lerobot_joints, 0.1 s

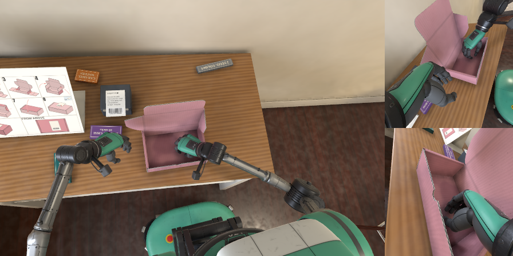R joints 29 23 -55 101 26 -60 12, 432 33 17, 1 1 -100, 71 70 1, 14, tips 15 34 123, 21 62 125, 4 64 125, -13 66 122, -28 69 109. L joints 41 73 -45 103 105 -60 -27, 439 267 158, -21 -16 -96, -67 74 3, 31, tips 15 -24 124, 21 -70 126, 4 -70 125, -12 -70 122, -28 -72 109. Torso joints 302. Base. Camera 203 191 1105, 28 -19 -94, -23 -97 13
{"right_j1.pos": 28.9, "right_j2.pos": 22.7, "right_j3.pos": -54.7, "right_j4.pos": 100.7, "right_j5.pos": 26.0, "right_j6.pos": -59.7, "right_j7.pos": 11.8, "right_grip.pos": 14, "right_thumb_x.pos": 15.5, "right_thumb_y.pos": 34.3, "right_thumb_z.pos": 123.3, "right_index_x.pos": 20.9, "right_index_y.pos": 62.1, "right_index_z.pos": 124.8, "right_middle_x.pos": 4.0, "right_middle_y.pos": 63.8, "right_middle_z.pos": 125.0, "right_ring_x.pos": -12.6, "right_ring_y.pos": 66.4, "right_ring_z.pos": 121.6, "right_little_x.pos": -27.8, "right_little_y.pos": 68.8, "right_little_z.pos": 108.7, "left_j1.pos": 41.4, "left_j2.pos": 73.0, "left_j3.pos": -45.3, "left_j4.pos": 102.6, "left_j5.pos": 104.7, "left_j6.pos": -60.2, "left_j7.pos": -26.6, "left_grip.pos": 33, "left_thumb_x.pos": 15.2, "left_thumb_y.pos": -23.9, "left_thumb_z.pos": 124.2, "left_index_x.pos": 21.0, "left_index_y.pos": -70.3, "left_index_z.pos": 125.6, "left_middle_x.pos": 4.1, "left_middle_y.pos": -69.9, "left_middle_z.pos": 125.5, "left_ring_x.pos": -12.3, "left_ring_y.pos": -70.5, "left_ring_z.pos": 121.9, "left_little_x.pos": -28.0, "left_little_y.pos": -72.5, "left_little_z.pos": 109.3, "t1.pos": 301.8, "forward.pos": 0.0, "left.pos": 0.0, "turn_left.pos": 0.0}

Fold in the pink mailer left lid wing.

{"right_j1.pos": 28.8, "right_j2.pos": 22.7, "right_j3.pos": -54.8, "right_j4.pos": 101.0, "right_j5.pos": 25.9, "right_j6.pos": -59.9, "right_j7.pos": 12.0, "right_grip.pos": 25, "right_thumb_x.pos": 14.8, "right_thumb_y.pos": 26.9, "right_thumb_z.pos": 124.6, "right_index_x.pos": 20.9, "right_index_y.pos": 67.1, "right_index_z.pos": 125.8, "right_middle_x.pos": 4.0, "right_middle_y.pos": 65.5, "right_middle_z.pos": 126.0, "right_ring_x.pos": -12.7, "right_ring_y.pos": 66.7, "right_ring_z.pos": 121.6, "right_little_x.pos": -27.7, "right_little_y.pos": 68.6, "right_little_z.pos": 108.7, "left_j1.pos": 41.3, "left_j2.pos": 73.2, "left_j3.pos": -45.3, "left_j4.pos": 103.0, "left_j5.pos": 104.6, "left_j6.pos": -60.2, "left_j7.pos": -26.3, "left_grip.pos": 33, "left_thumb_x.pos": 14.9, "left_thumb_y.pos": -24.1, "left_thumb_z.pos": 123.9, "left_index_x.pos": 21.0, "left_index_y.pos": -70.4, "left_index_z.pos": 125.6, "left_middle_x.pos": 4.0, "left_middle_y.pos": -69.9, "left_middle_z.pos": 125.5, "left_ring_x.pos": -12.3, "left_ring_y.pos": -70.2, "left_ring_z.pos": 121.8, "left_little_x.pos": -27.9, "left_little_y.pos": -72.4, "left_little_z.pos": 109.3, "t1.pos": 301.7, "forward.pos": -0.1, "left.pos": 0.0, "turn_left.pos": 0.0}
